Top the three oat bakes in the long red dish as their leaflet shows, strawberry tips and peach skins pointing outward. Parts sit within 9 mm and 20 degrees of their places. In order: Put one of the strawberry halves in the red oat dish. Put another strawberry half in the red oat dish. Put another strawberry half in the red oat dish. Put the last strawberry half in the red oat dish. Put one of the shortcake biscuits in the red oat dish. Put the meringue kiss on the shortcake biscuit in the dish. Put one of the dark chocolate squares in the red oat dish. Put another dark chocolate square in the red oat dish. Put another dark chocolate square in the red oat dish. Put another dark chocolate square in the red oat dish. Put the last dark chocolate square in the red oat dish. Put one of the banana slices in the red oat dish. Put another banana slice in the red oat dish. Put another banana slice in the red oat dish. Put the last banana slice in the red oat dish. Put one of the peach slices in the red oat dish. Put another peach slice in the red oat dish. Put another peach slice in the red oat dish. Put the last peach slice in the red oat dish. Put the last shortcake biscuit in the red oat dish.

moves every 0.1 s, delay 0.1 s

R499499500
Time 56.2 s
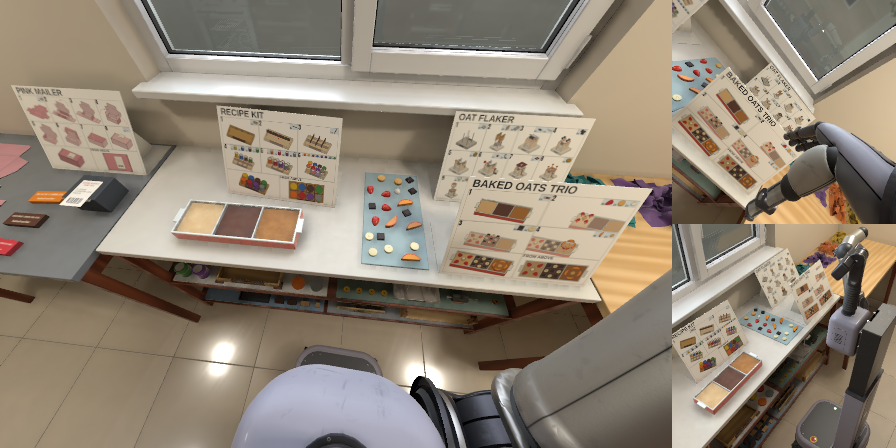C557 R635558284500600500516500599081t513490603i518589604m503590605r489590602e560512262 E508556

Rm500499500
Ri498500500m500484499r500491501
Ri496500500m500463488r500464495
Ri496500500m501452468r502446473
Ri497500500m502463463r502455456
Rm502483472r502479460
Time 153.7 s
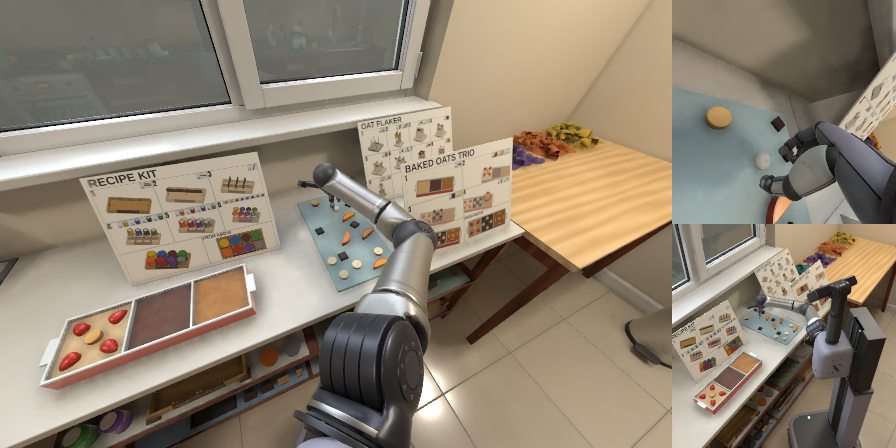C545 R502630405500600500545500589021t513516605i512562605m506537562r492534555e542591327 E433545

hold
R498499499
hold
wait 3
R501505504
R502511508500500499500
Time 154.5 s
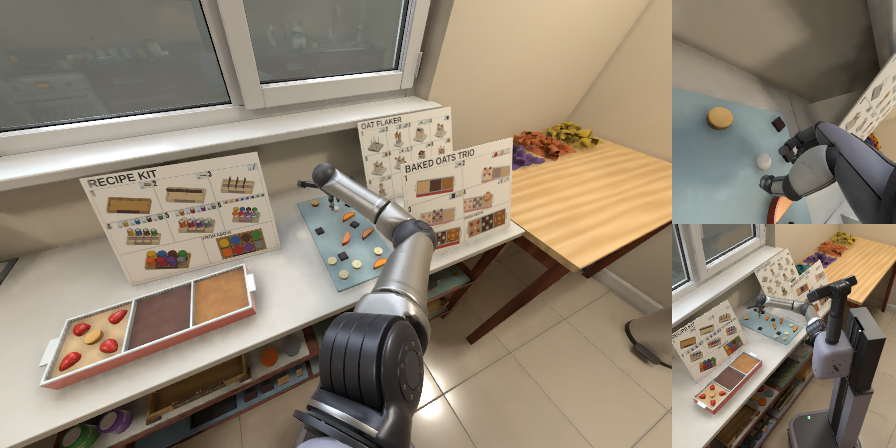C545 R501630405500600500545500589021t513516605i512562605m506537562r492534555e542591327 E433545

R502518507
R501520504
R500514500
hold
R499501499
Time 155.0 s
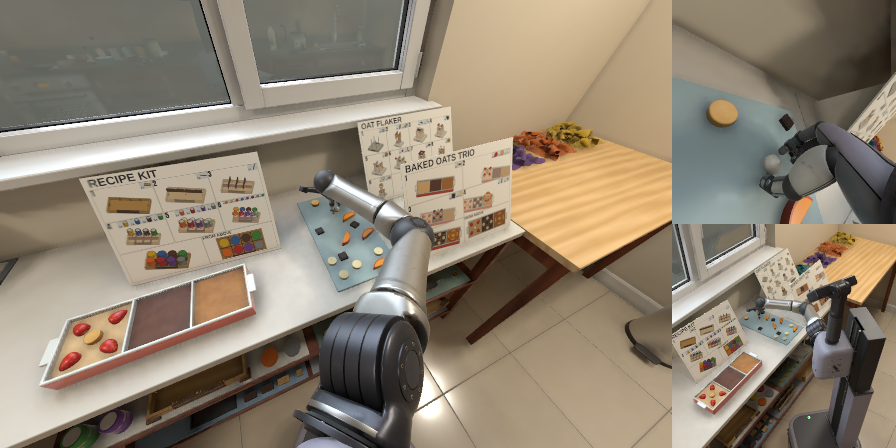C545 R502637407500600500545500589021t513516605i512562605m506537562r492534555e541590328 E433545

hold
hold
Rt500505500i500496500
Rt500506500i500495500
R500499499500499500500
Rt500505500i500495500
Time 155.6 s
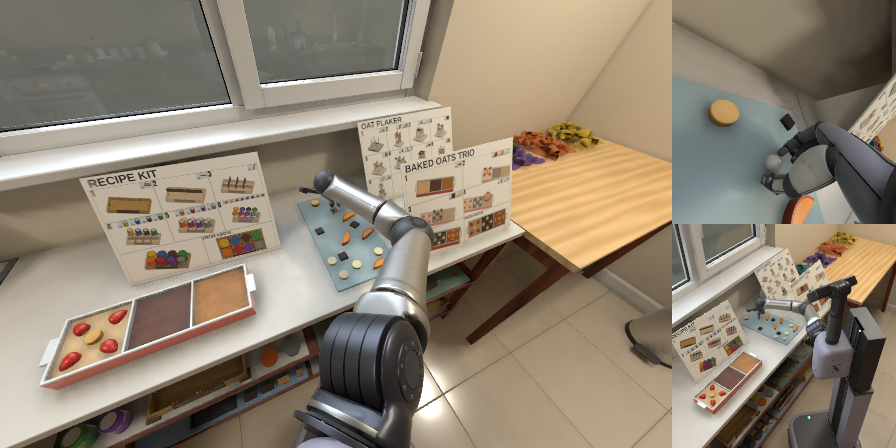C545 R502637407500600500545500589015t513520605i513559605m506537562r492534555e541590328 E433545

Rt500505500i500495500
Ri500495500
Rt500501499i501498499
R500497499t500505498i501494498m500500499r500500499
R499488499t500507498i501493498m500500497r500500497
R498477497500498500500
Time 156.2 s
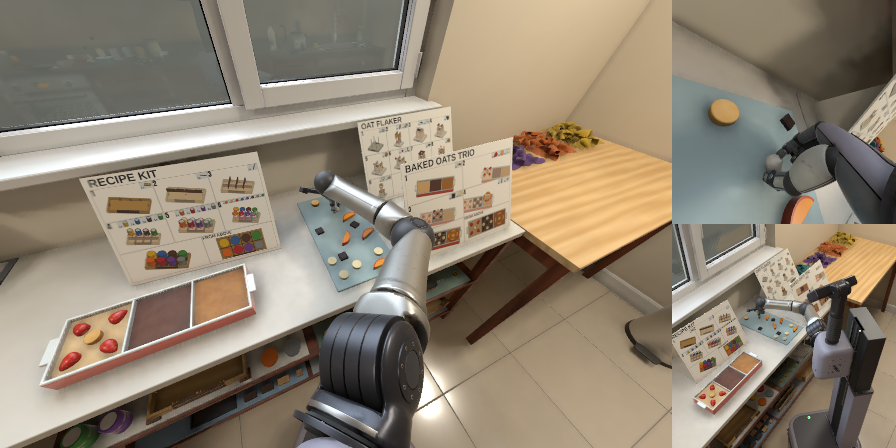C545 R502637407500600500544500590011t513523604i513555605m506537562r492534555e541590328 E433545

R491466488500494501500m500500497
R484461476500489500500m500500497r500500498e507509494
R475464464500485500500r500500498e508512492
R469470456500483500500
R464479451500482500500m500500497r500500498
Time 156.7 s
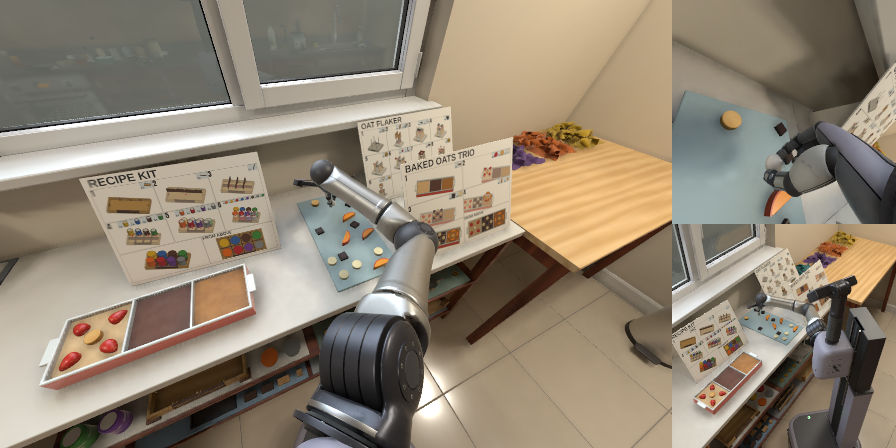C545 R497624401500600500534500594010t513523604i513555605m506537557r492534551e543592326 E433545

R461485449500481500500
R458491448499481500500
R457496448499480500500
R456499449499480500500t501507499r500501499e494498504
R456500450499480500500
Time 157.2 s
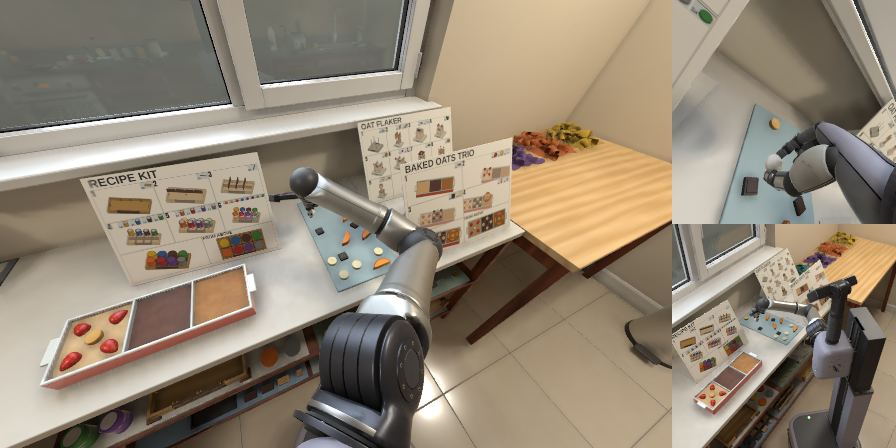C545 R480618379500600500506500600010t513523604i513555605m506537555r492534549e545594324 E433545

R454500450499481500500
R454500451500481500500
R453499452500480500500
R452499453500480500500
R451499454499480500500
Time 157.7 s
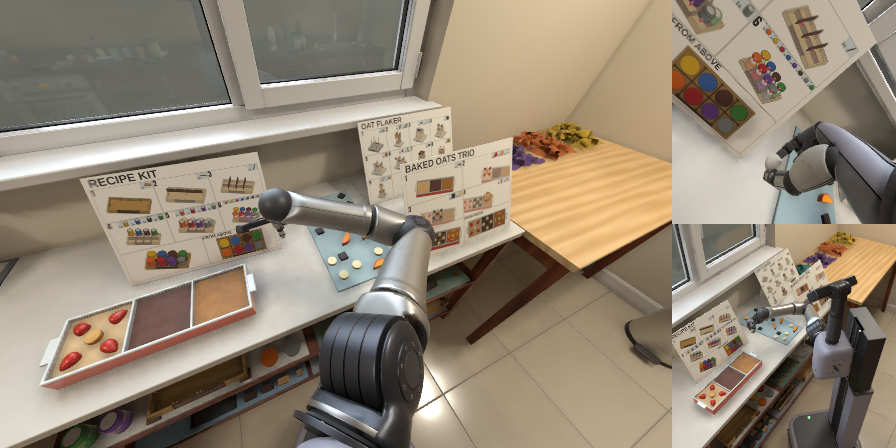C545 R460617358500600501477499597010t513524605i513555605m506537554r492535548e540587329 E433545

R451500455499481501500
R450500456499481501500
R449500457499481501500
R448499458500480500500
R447499458500480500500
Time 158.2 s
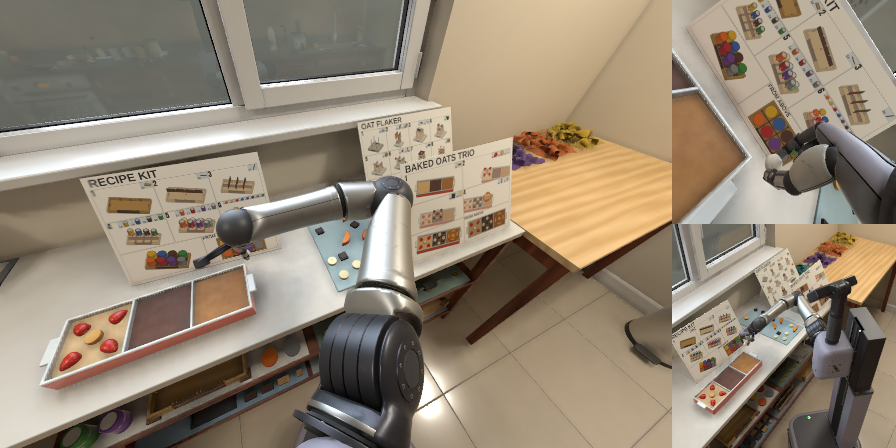C545 R438617339500600500449500586010t513524605i513555605m506537554r492535548e524566335 E433545

R446499459499480501500
R446500460499481501500
R445499461499481501500
R444499462500480501500
R443499463500480501500e449492483
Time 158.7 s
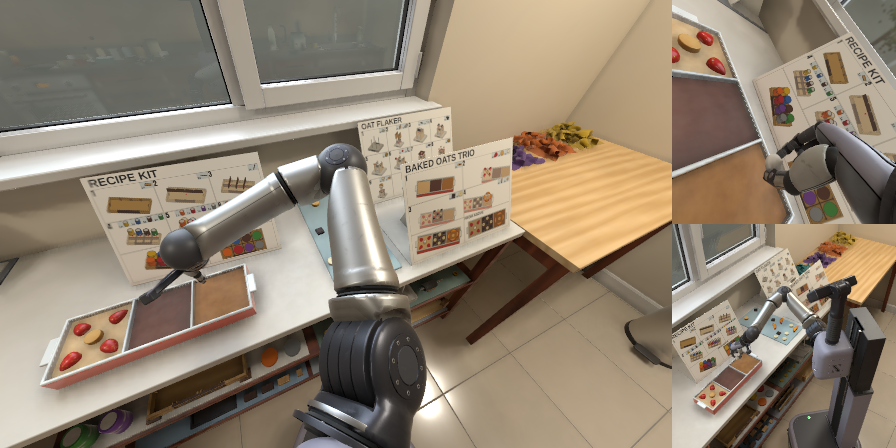C545 R415617322500600500426500568010t513524605i513555605m506537554r492535548e500550332 E433545

R443499464500480501500e450498481
R442498465499481501500e451502479
R442498466499481501500e453505477
R441498468500480501500
R441499469500480501500
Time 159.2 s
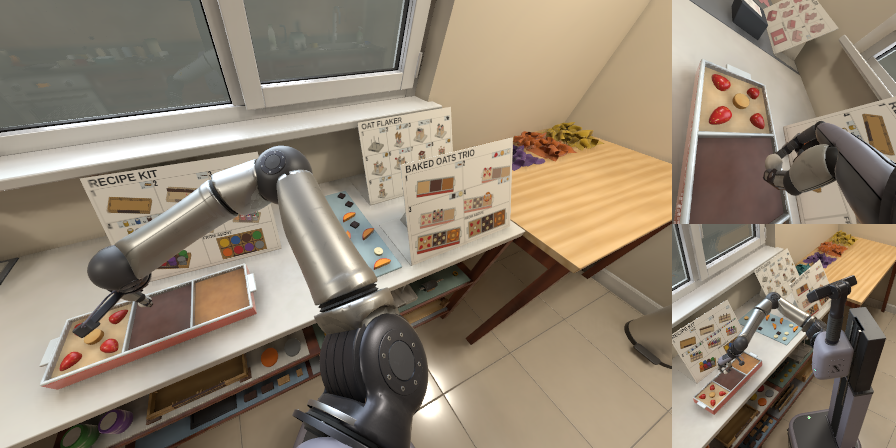C545 R390617307501600500410501543010t513524605i513555605m506537554r492535548e478548323 E433545

R445501472500482501500
R451504475500484501500
R464509482500488502500
R476512489500491502500
R488509495
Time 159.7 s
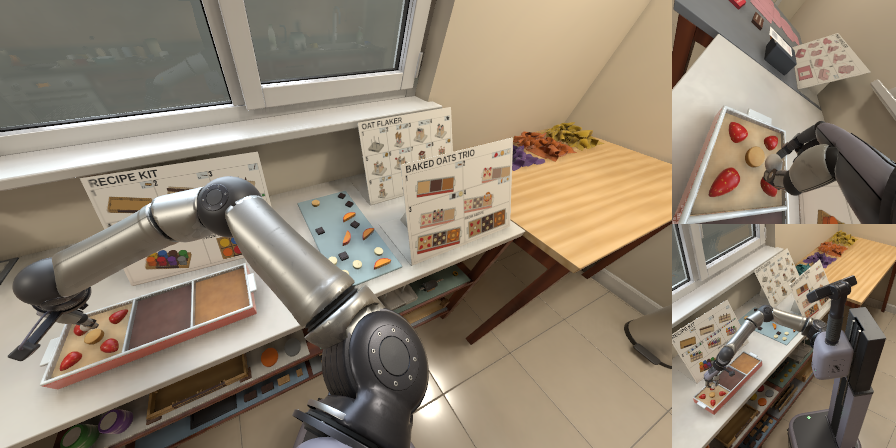C545 R368619296501600500402501518010t513524605i513555605m506537554r492535548e461555312 E433545

hold
hold
hold
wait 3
R501499499
hold
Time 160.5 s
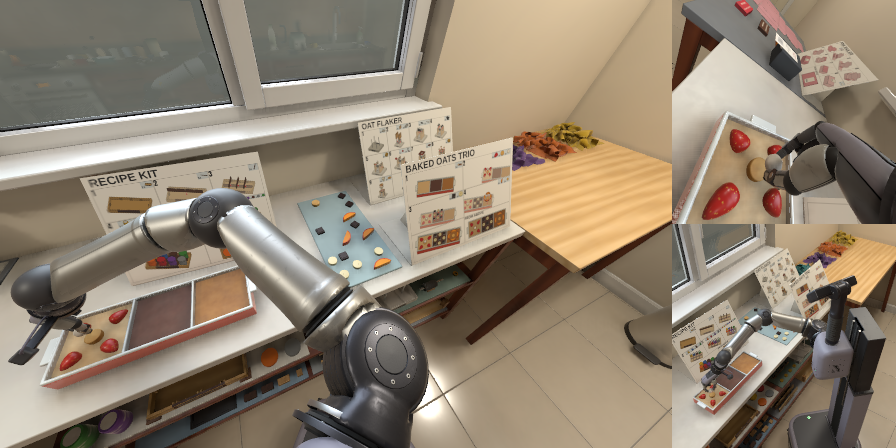C545 R365622295500600500401500514010t513524605i513555605m506537554r492535548e458557311 E433545

hold
R501499499
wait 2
R501505499
R501510498500499499500
R501514497e498510501
R501513498
R501509499
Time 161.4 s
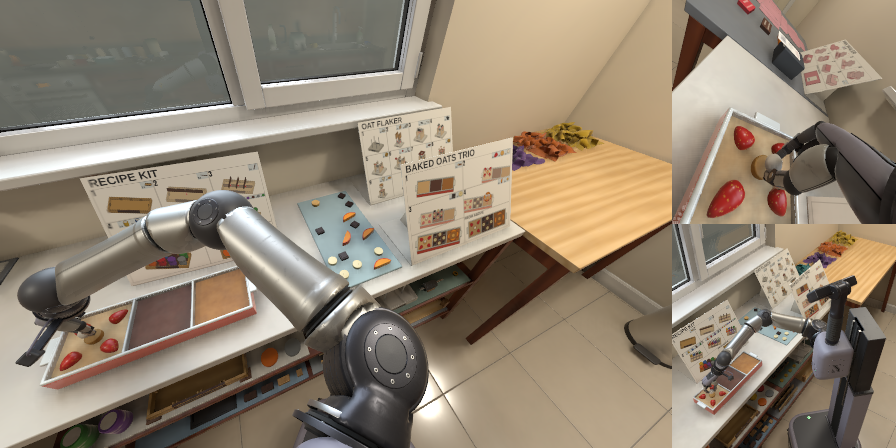C545 R365625295500600500401500514010t513524605i513555605m506537554r492535548e458559311 E433545

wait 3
Rt500505499i500496499r500501500
Rt500502500i500499500r500501500
Rt500499500i500501500r500499500
R500498499t500498500i500502500r500499500
Rt500496500i500503500
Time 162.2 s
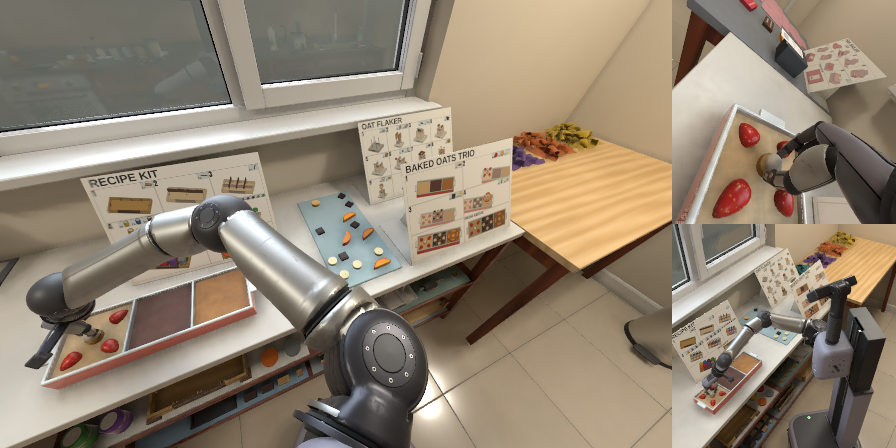C545 R365627295500600500401500513011t513523605i512556605m506537554r492535548e458561311 E433545

Rt500496500i500504500
Rt500494500i500505500m500500504r500500503
Ri500504500m500500505r500499505
Ri500503500m499500505
Rm499500504r500500504
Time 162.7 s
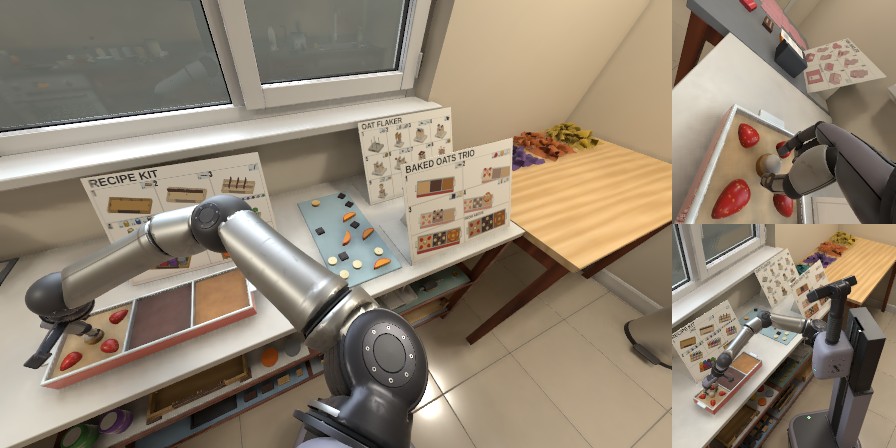C545 R365627295500600500401500513020t513517605i512562605m506537557r492534551e458561311 E433545

hold
Rm500500502r500500502
R501499499
R501497499m500500501
R501493499
R503484500500502500500
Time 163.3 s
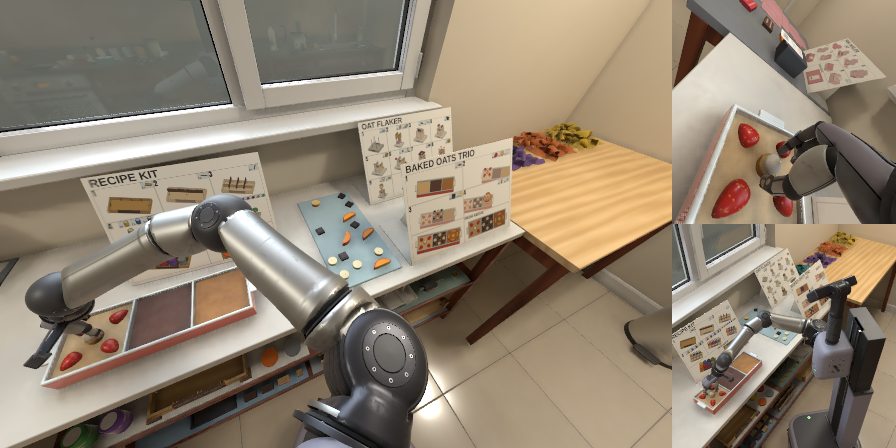C545 R365627295500600500401500513022t513516605i512563605m505537562r492534555e458561311 E433545

R509476501500503501500
R525475505500508501500
R542481511500513500500
R556489516500517500500e540475526
R563495519500519500500e545482528
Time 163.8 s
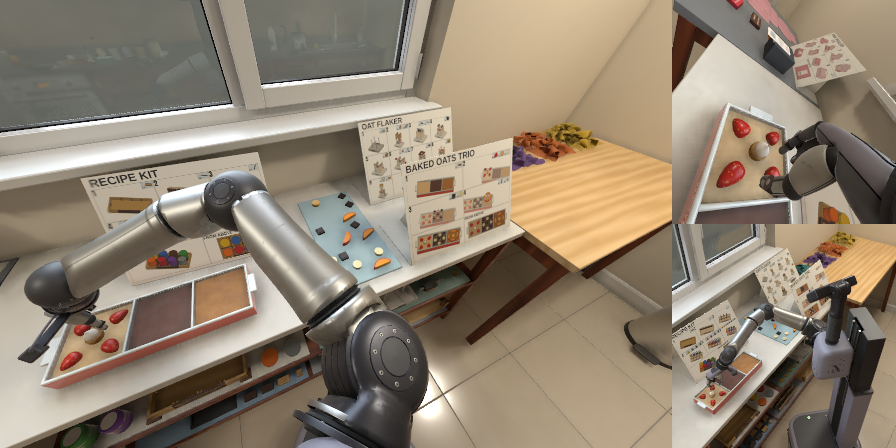C545 R375618297500600500403500524022t513516605i512563605m505537562r492534555e464553315 E433545

R565498521500519500500
R565499523500519499500
R564500525500519499500
R563500527500520499500
R562500529500520499500e554509521
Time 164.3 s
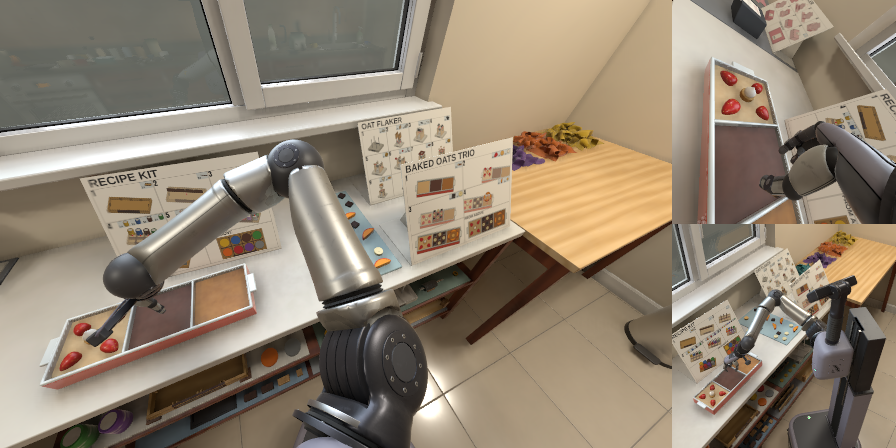C545 R403618307499600500414499551022t513516605i512563605m505537562r492534555e485546326 E433545

R561500531500520499500e557516520
R560500533500520499500
R559500535500520499500
R558500536500520499500
R557500538500520499500
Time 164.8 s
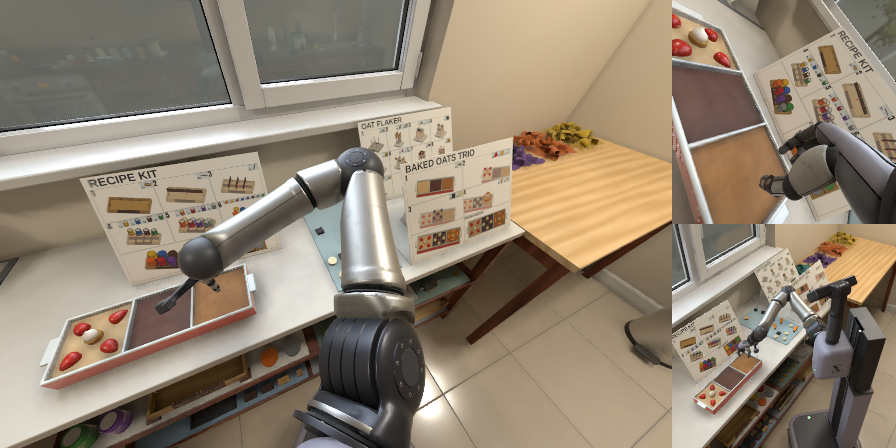C545 R429617321499600500433499574022t513516605i512563605m505537562r492534555e510554334 E433545

R555501540501520499500
R553501542501519499500
R552501544500519498500e545577480
R551501546500520498500e538566475
R550501548500520498500e530549474
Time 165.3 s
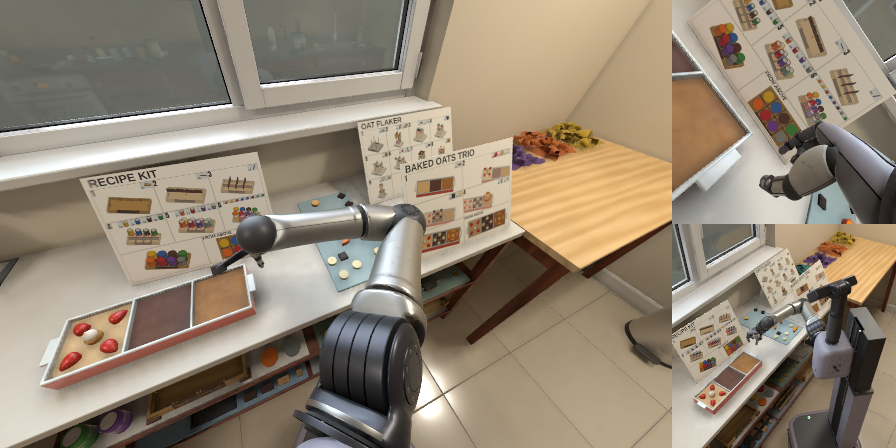C545 R452617339498600500457500590022t513516605i512563605m505537562r492534555e536584331 E433545

R549502550500520498500
R547501552500520498500
R546501554501521499500
R543500555501520499500
R541500556500520499500e505505495
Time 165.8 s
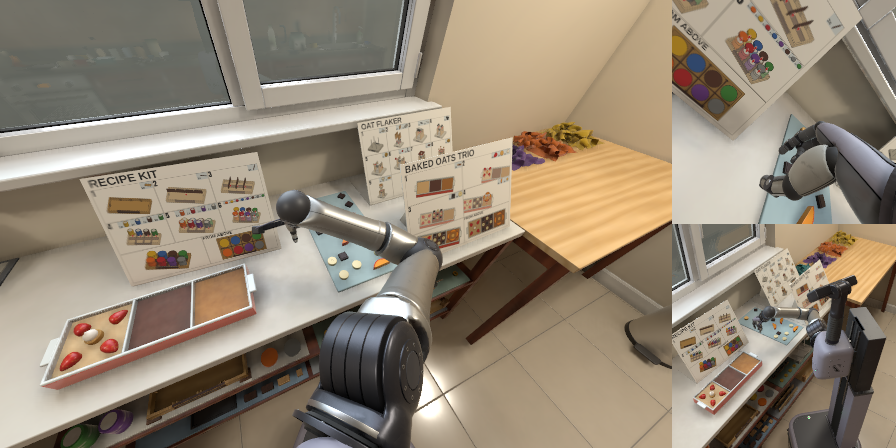C545 R473618361499600500486500599022t513516605i512563605m505537562r492534555e546599321 E433545

R539500558500520499500
R537500559500520499500
R535500560501520499500
R533500561501520499500e490486512
R531500562501520499500e487478516
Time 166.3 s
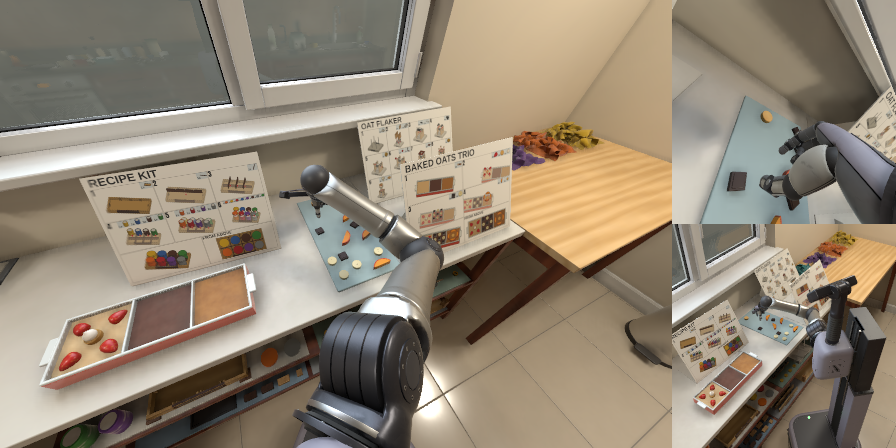C545 R490618386499600499516501599022t513516605i512563605m505537562r492534555e547598321 E433545

R529502562500520499500e483470519
R527507562500519499500e479462521
R525512561500519499500
R522518556501517499500
R520521548502516499500
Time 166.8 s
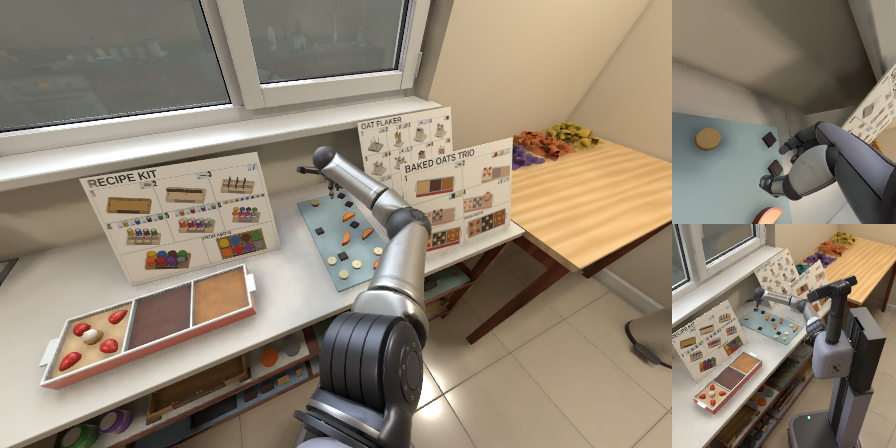C545 R502622413499600498543502590022t513516605i512563605m505537562r492534555e539585330 E433545

R515520534502513500500
R509516522503509500500
R503510511502505500500
hold
hold
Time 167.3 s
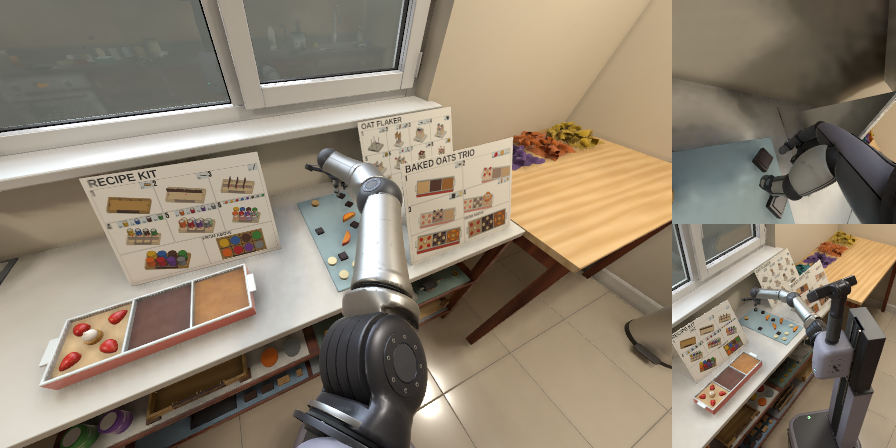C546 R507630425500600499557501582022t513516605i512563605m505537562r492534555e522570335 E433545

hold
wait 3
R500499498
hold
hold
R499499498
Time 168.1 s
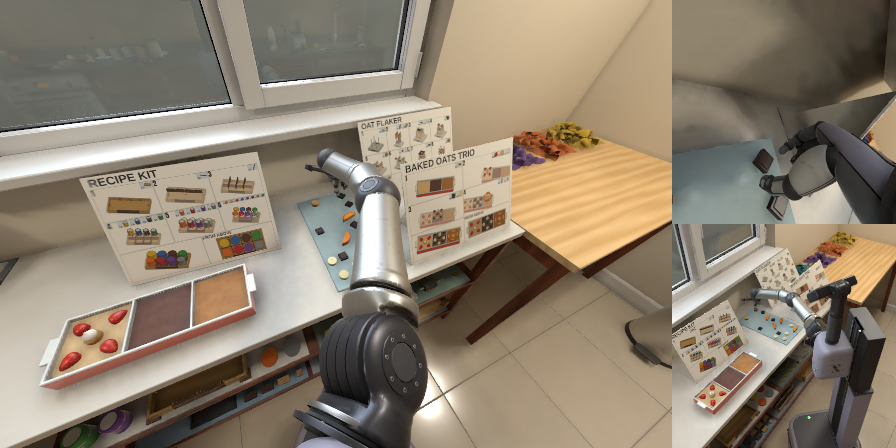C546 R507630425500600500557500582022t513516605i512563605m505537562r492534555e521570336 E433545

hold
hold
R501504503501498500500
R502509507501496500500
R502515506
R500517503
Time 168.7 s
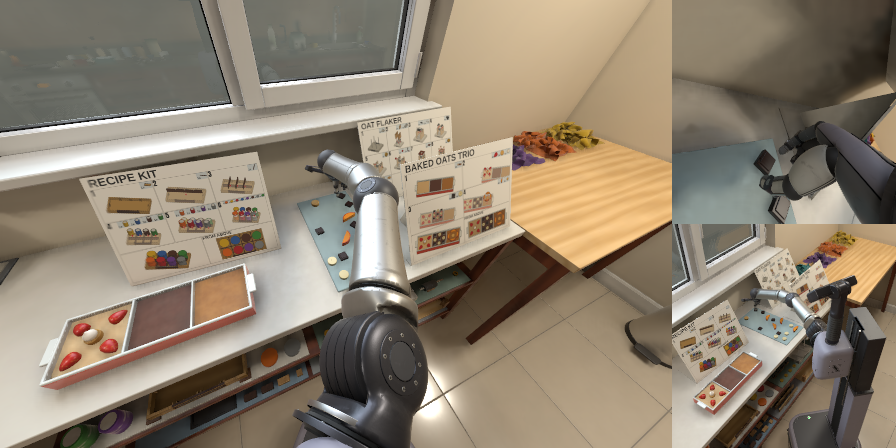C545 R507632426500600500555500583022t513516605i512563605m505537562r492534555e519570336 E433545

R500513500
hold
hold
hold
R499499498500499500500t500505500i500496500
Rt500506500i500495500
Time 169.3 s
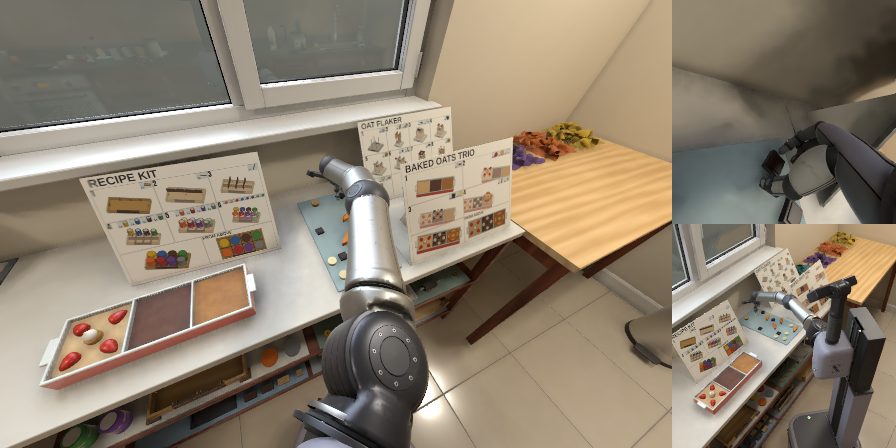C545 R507637427500600500554500584022t513516605i512563605m505537562r492534555e516572336 E433545

Rt500506500i500495500
R500499499t500506500i500495500
Rt500505500i500495500
Rt500505500i500495500
Rt500503499i501496499
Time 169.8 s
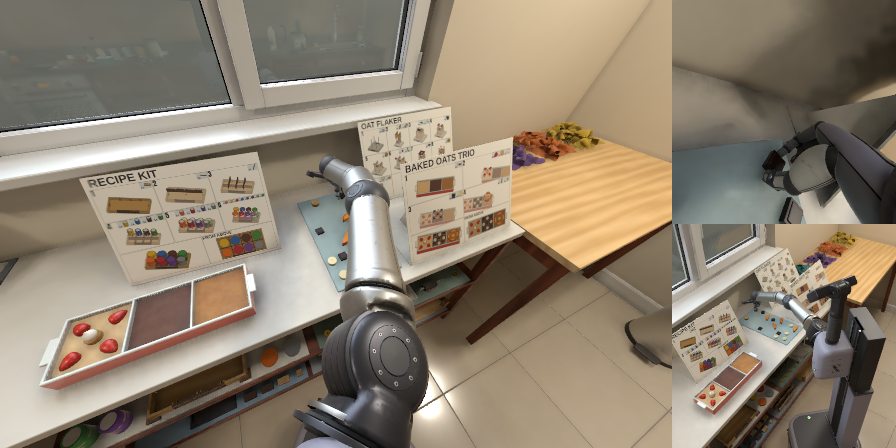C545 R507637427500600500553500585012t513523605i513558606m505537562r492534555e516572336 E433545

R500497498t500507498i501492498m500500498r500500498
R500487498500499500500m500500497
R499476495t501510497i501491498r500500497
R494468487499496500500t501509498m500500497e532496495
R488465477499494500500m500500497r500500498e543509492
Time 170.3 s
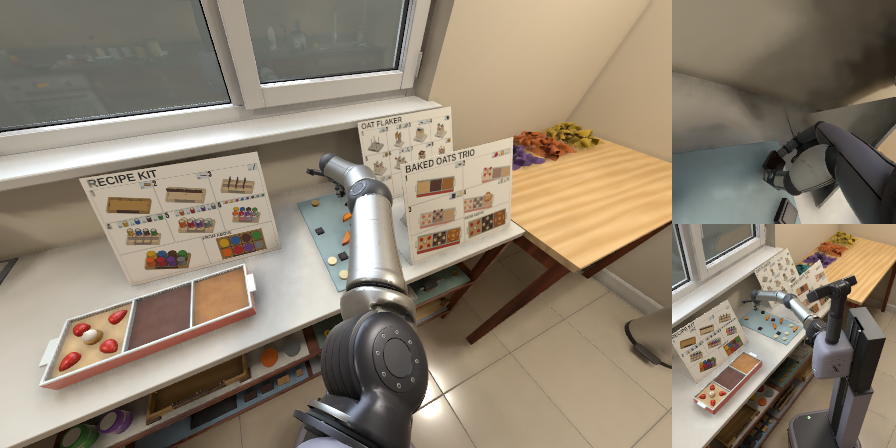C546 R507633427500600500552500585011t513524605i513557605m505537560r492534553e518571336 E433545

R480467467500491500500r500500498
R473470457501490500500
R468475448501488500500m500500498r500500498
R466481443500488500500
R466488440500488499500
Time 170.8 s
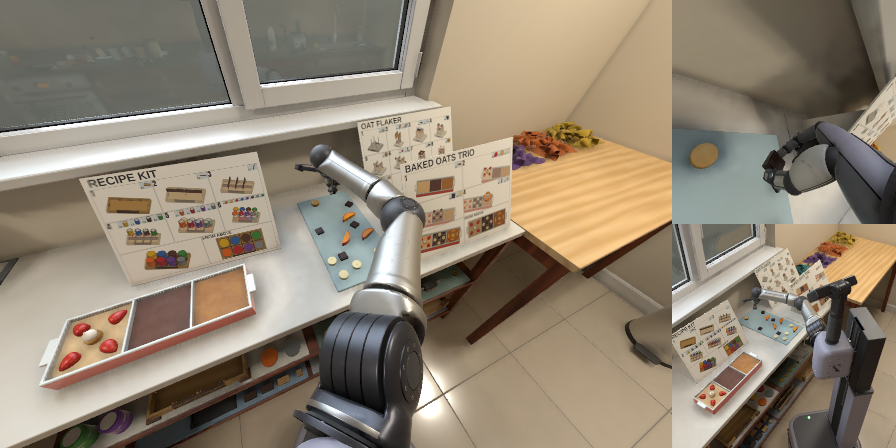C546 R498620413499600500541500591010t513524605i513557605m505537556r492534550e536582331 E433545

R465494440500487499500m500501499r500501499
R465498439499487500500
R464500439499487500500
R464501439499487500500
R464501439499487499500r500501499
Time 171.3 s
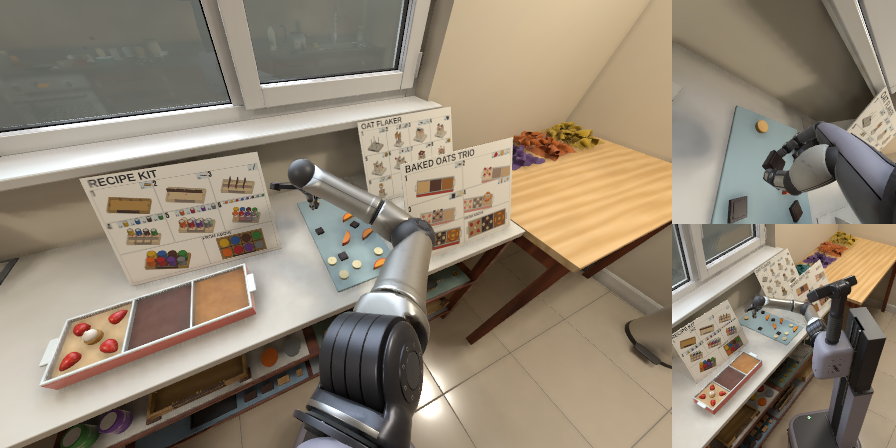C545 R482617387500600501523499597011t513524605i513557605m505538555r492535549e542590327 E433545

R464501439498487499500
R464501439498487500500
R464501438498486500500
R464501438499486500500
R464501440499487499500
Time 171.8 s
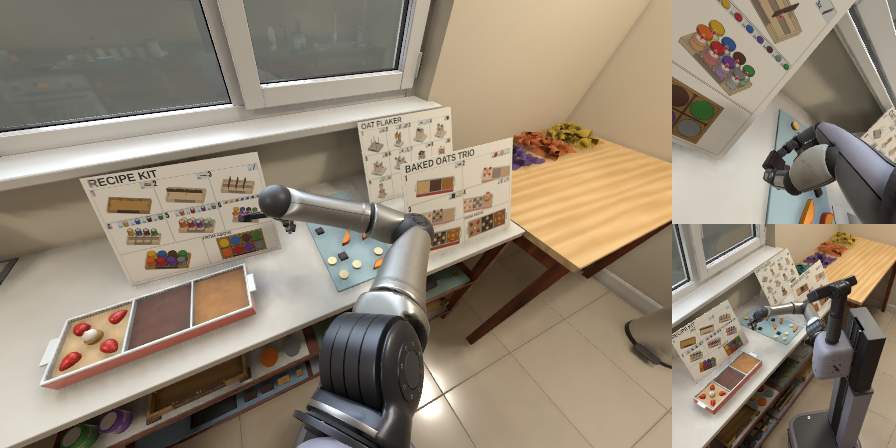C545 R466617362499600501504499600011t513524605i513557605m505538554r492536548e540587329 E433545

R465501442499487499500
R469501448499489499500
R475501456499491500500
R483501468499494500500
R491501482499496500500
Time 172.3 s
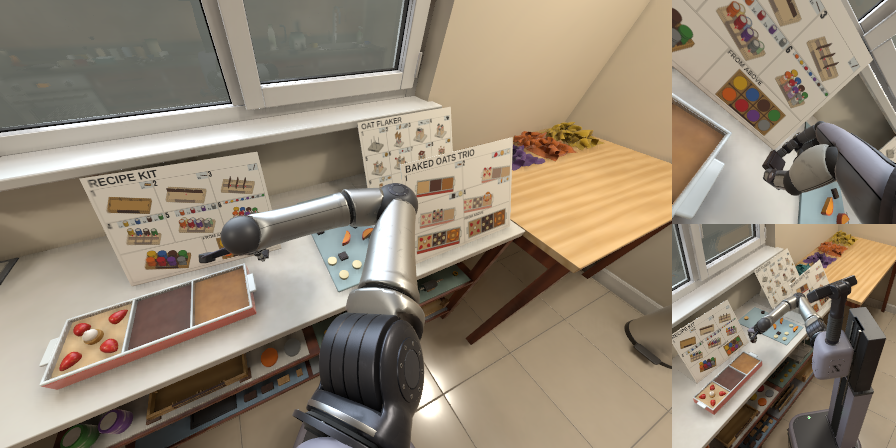C545 R452617338500600501486499599011t513524605i513557605m505538554r492536548e529571334 E433545

hold
hold
hold
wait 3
R500500500
hold
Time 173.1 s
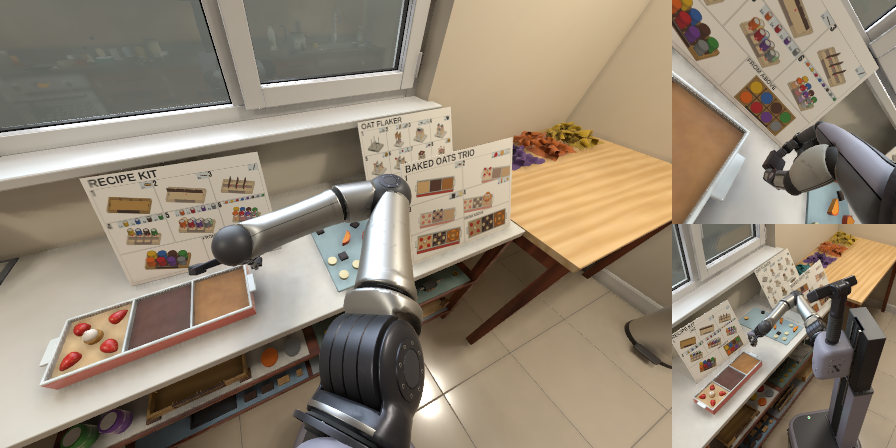C545 R449617334500600500482500598011t513524605i513557605m505538554r492536548e526567335 E433545

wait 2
B501501497
B503503487
B507507472
B510511457
B514514445
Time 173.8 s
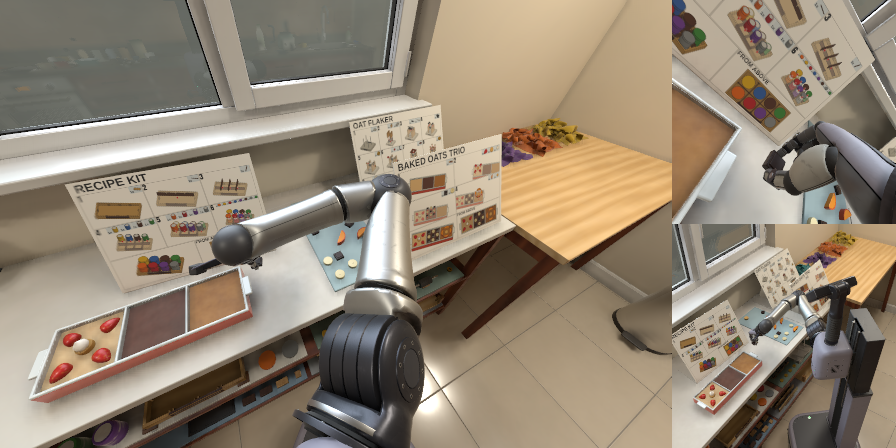C546 R449618334500600500482500598011t513524605i513557605m505538554r492536548e524568335 E433545

B516516436
B518518429
B519519425
B519518425
B519517428
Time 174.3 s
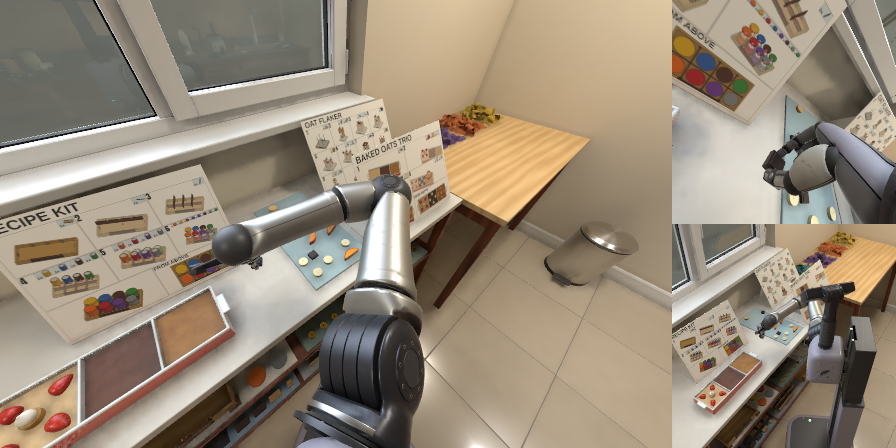C545 R449618334500600500482500598011t513524605i513557605m505538554r492536548e526568335 E433545

B517516434
B514515443
B511512454
B508508468
B504504483
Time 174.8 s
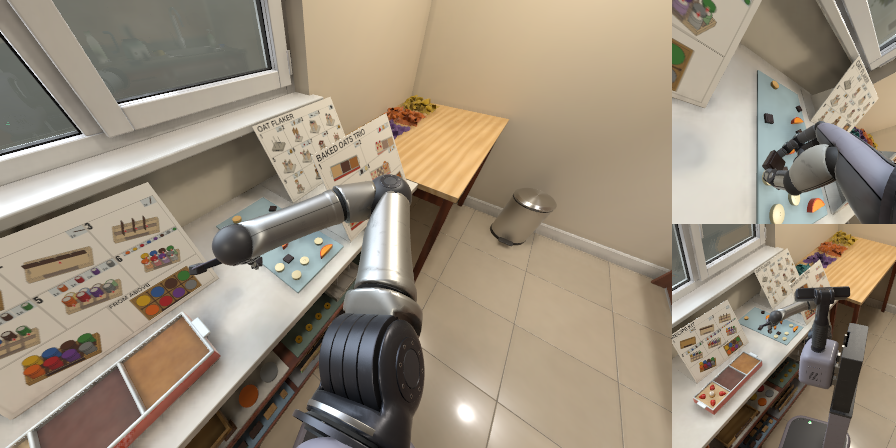C545 R449618335500600500482500598011t513524605i513557605m505538554r492536548e525568336 E433545

hold
R500499499
hold
hold
hold
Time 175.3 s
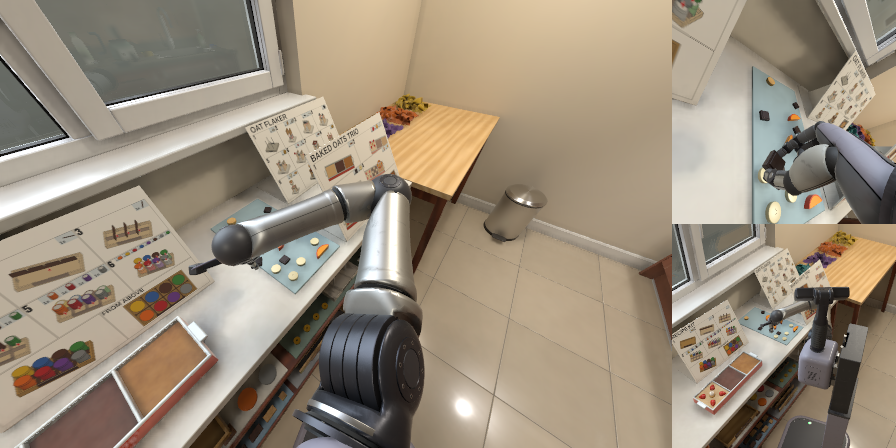C545 R449618334500600500482500598011t513524605i513557605m505538554r492536548e526568335 E433545

hold
E503500
E520502
E551505
E585508
E612511
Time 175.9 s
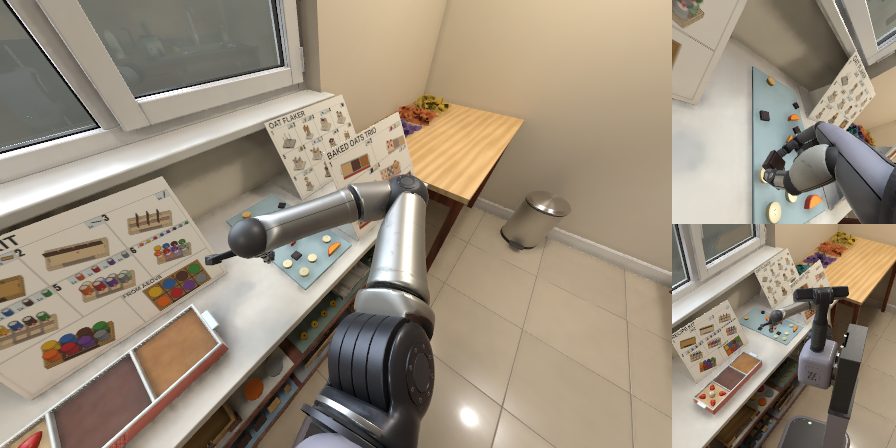C546 R461617339500600500494500600011t513524605i513557605m505538554r492536548e537567331 E439546

E623512
E615511
E589508
hold
hold
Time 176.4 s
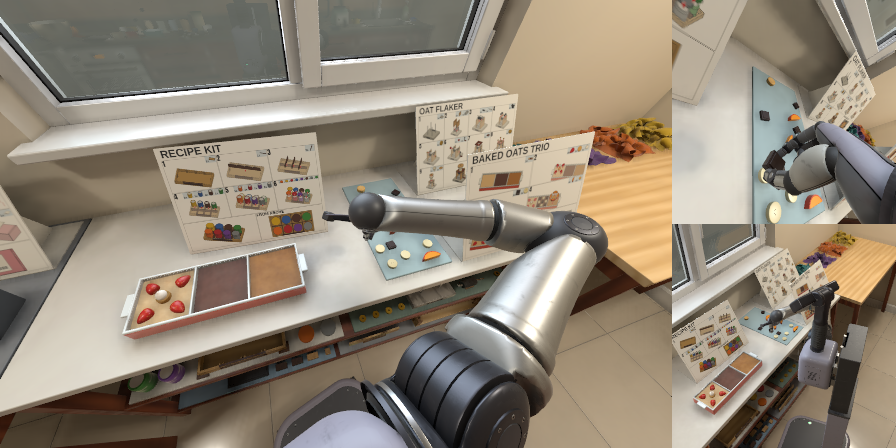C549 R527616343500600500548500588011t513524605i513557605m505538554r492536548e586566295 E472549

Rt502509498
hold
hold
hold
hold
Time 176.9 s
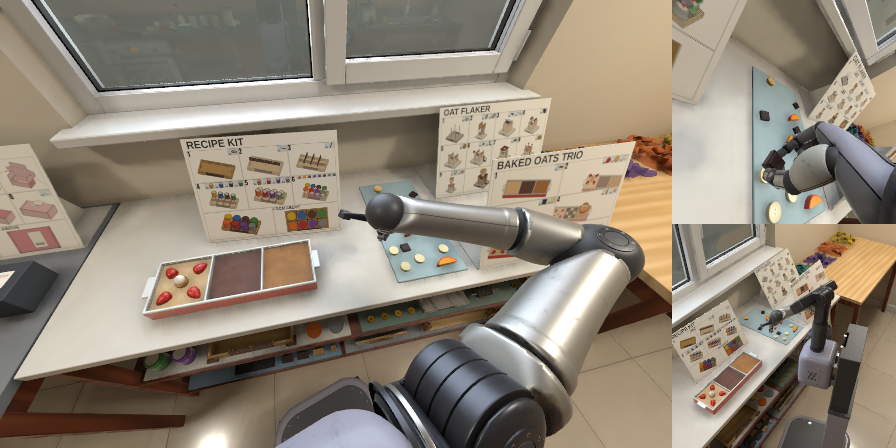C549 R533616341500600500553500585011t514524605i513557605m505538554r492536548e590566291 E474549

R488499496500498500500
R475499492500495500500
R459499487500492500500
R449499484500490500500
R441499482500488500500
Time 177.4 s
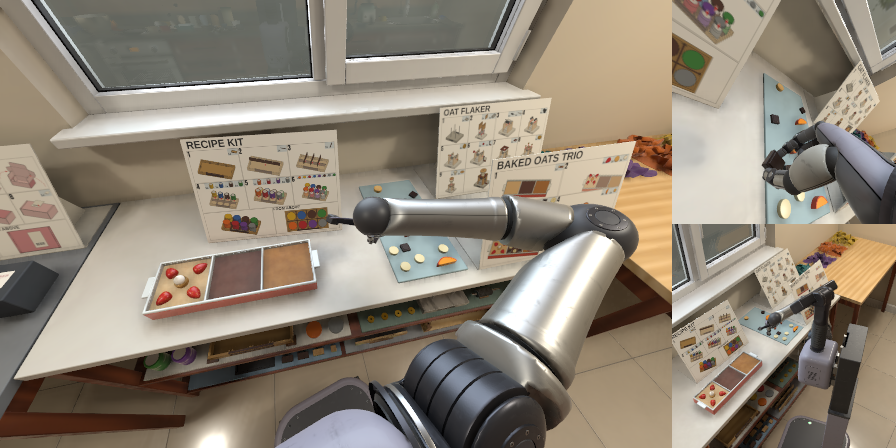C549 R523616339500600500547500588011t514524605i513557606m505538554r492536548e585560295 E474549

R437500481500487500500e447467530
R435500480500487500500e442473528
R434500479500487501500e440479524
R434500478499487501500e439483519
R434500479499487501500t500508498e439487515
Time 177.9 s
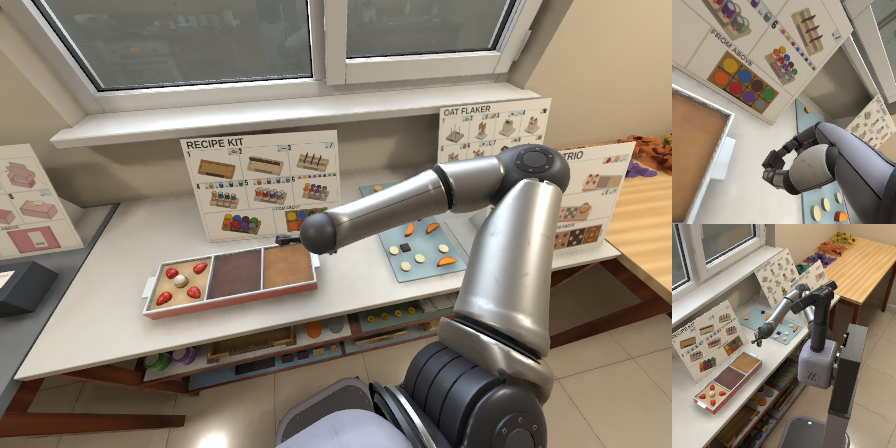C549 R496616331500600501530499596011t514524605i513557606m505538554r492536548e562546308 E474549

R435499479500487500500e439491511
R435499479500487500500e440494507
R435499479500487500500e441497503
R435500479500487501500e443500499
R435499479500487501500e445503496
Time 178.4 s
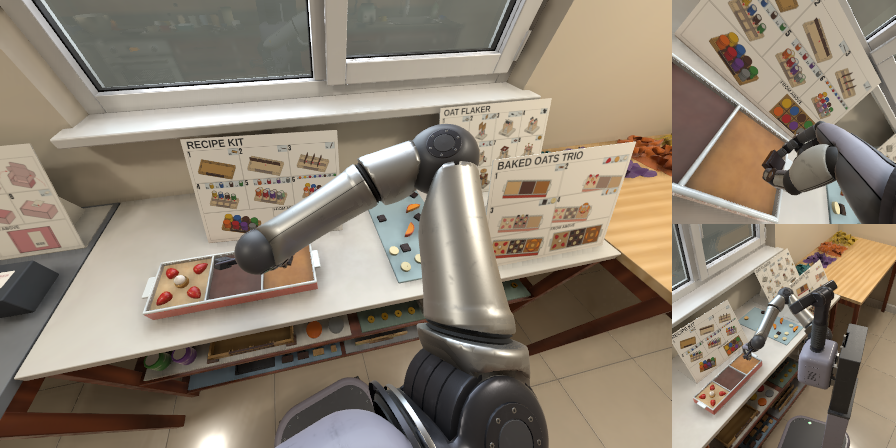C549 R467616322501600500510500599011t514524605i513557606m505538554r492536548e535542313 E474549

R435499479500487501500e447505493
R435500479500487501500e448507490
R436502479500487501500e450510488
R441507481500487500500e454513487
R449513484500489500500e460516488
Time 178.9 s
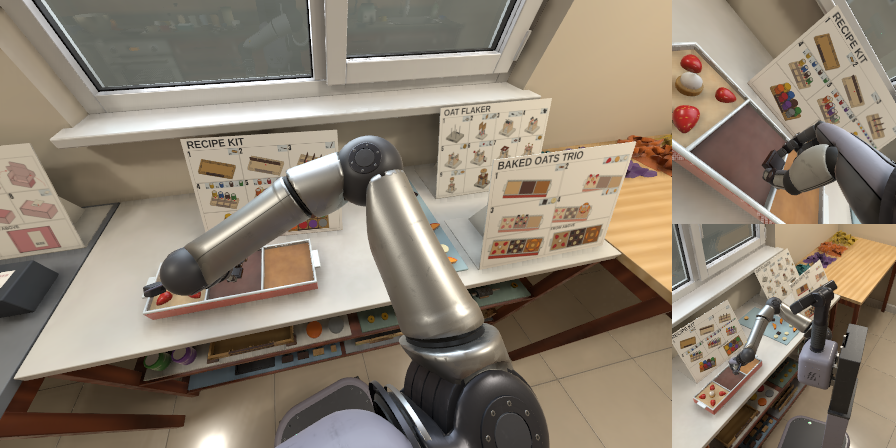C549 R439617314500600500491500600011t514524605i513557606m505538554r492536548e511544310 E474549

R464517489500492501500
R478518493501494501500
R491513497
hold
Rt499508498
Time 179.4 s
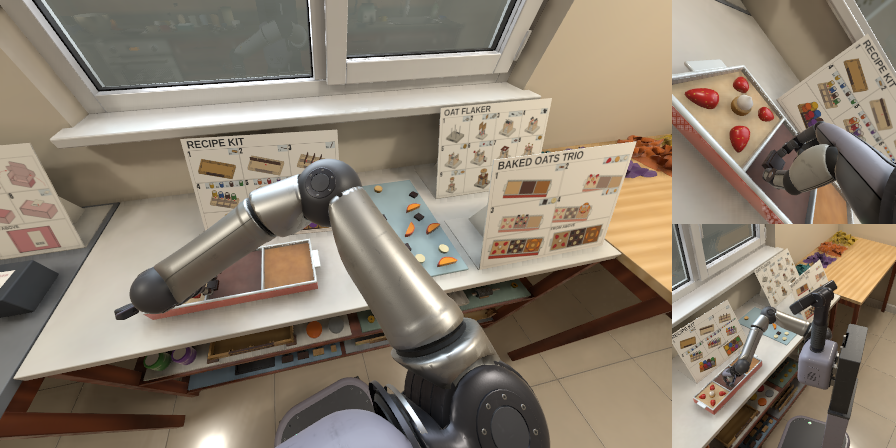C549 R426623310501600500480500598011t514524605i513557606m505538554r492536548e498550307 E474549

R500500499
hold
R500500500
R502504501499501500500
R503509502
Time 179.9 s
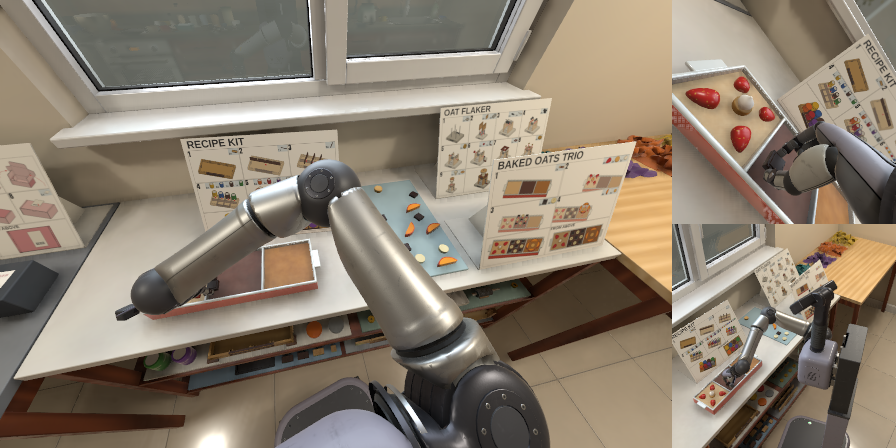C549 R426624310500600500480500598011t513524605i513557606m505538554r492536548e498550307 E474549

R503513502
R502513501
R501509500
hold
hold
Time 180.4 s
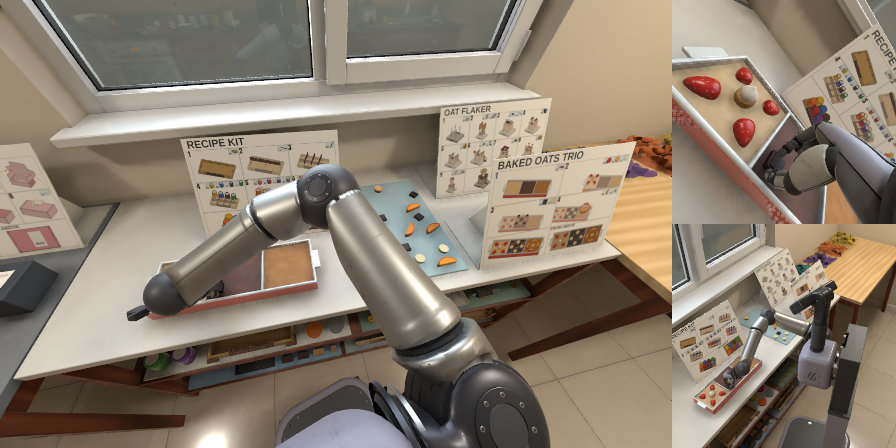C549 R427628311500600499481501598011t513524605i513557606m505538554r492536548e498552307 E474549

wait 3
Rt500504499i500495499
Rt499500500i500499500
Rt500499500i500502500
Rt500497500i500503500
Rt500497500i500504500
